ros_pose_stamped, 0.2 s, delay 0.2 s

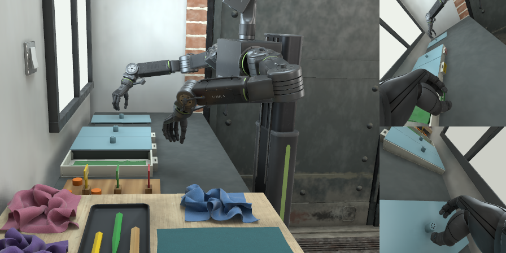R 490 -529 67, 0 0 -100, 79 61 0, 40, tips 13 13 104, 20 65 105, 6 66 105, -8 34 55, -18 33 50. L 376 232 113, -8 -3 -100, -32 95 0, 18, tips 13 -24 104, 17 -55 105, 4 -55 105, -11 -55 102, -23 -56 92. Base. Camera 705 1534 501, -26 -93 -25, -96 26 3
right_pose: {position: {x: 0.4899, y: -0.5294, z: 0.0668}, orientation: {x: -0.439, y: -0.898, z: 0.000, w: 0.000}}
right_gripper: {position: 0.0402}
right_thumb: {thumb_x: 0.0128, thumb_y: 0.0129, thumb_z: 0.1044}
right_index: {index_x: 0.0195, index_y: 0.0654, index_z: 0.1049}
right_middle: {middle_x: 0.0056, middle_y: 0.0659, middle_z: 0.1054}
right_ring: {ring_x: -0.0085, ring_y: 0.0340, ring_z: 0.0555}
right_little: {little_x: -0.0177, little_y: 0.0333, little_z: 0.0501}
left_pose: {position: {x: 0.3759, y: 0.2322, z: 0.1127}, orientation: {x: 0.164, y: -0.986, z: 0.007, w: 0.042}}
left_gripper: {position: 0.0184}
left_thumb: {thumb_x: 0.0126, thumb_y: -0.0238, thumb_z: 0.1044}
left_index: {index_x: 0.0173, index_y: -0.0546, index_z: 0.1053}
left_middle: {middle_x: 0.0035, middle_y: -0.0549, middle_z: 0.1055}
left_ring: {ring_x: -0.0107, ring_y: -0.0548, ring_z: 0.1022}
left_little: {little_x: -0.0234, little_y: -0.0562, little_z: 0.0916}
base: {forward: 0.0000, left: 0.0000, turn_left: 0.000}

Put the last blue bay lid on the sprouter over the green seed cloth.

right_pose: {position: {x: 0.4904, y: -0.5288, z: 0.0451}, orientation: {x: -0.439, y: -0.898, z: 0.000, w: 0.001}}
right_thumb: {thumb_x: 0.0129, thumb_y: 0.0125, thumb_z: 0.1043}
right_index: {index_x: 0.0195, index_y: 0.0656, index_z: 0.1050}
right_middle: {middle_x: 0.0056, middle_y: 0.0660, middle_z: 0.1053}
right_ring: {ring_x: -0.0085, ring_y: 0.0340, ring_z: 0.0550}
right_little: {little_x: -0.0175, little_y: 0.0333, little_z: 0.0501}
left_pose: {position: {x: 0.3759, y: 0.2321, z: 0.1123}, orientation: {x: 0.164, y: -0.986, z: 0.008, w: 0.042}}
left_gripper: {position: 0.0182}
left_thumb: {thumb_x: 0.0126, thumb_y: -0.0239, thumb_z: 0.1044}
left_index: {index_x: 0.0171, index_y: -0.0552, index_z: 0.1052}
left_middle: {middle_x: 0.0035, middle_y: -0.0550, middle_z: 0.1058}
left_ring: {ring_x: -0.0106, ring_y: -0.0542, ring_z: 0.1020}
left_little: {little_x: -0.0233, little_y: -0.0559, little_z: 0.0915}
base: {forward: 0.0000, left: -0.0001, turn_left: 0.000}
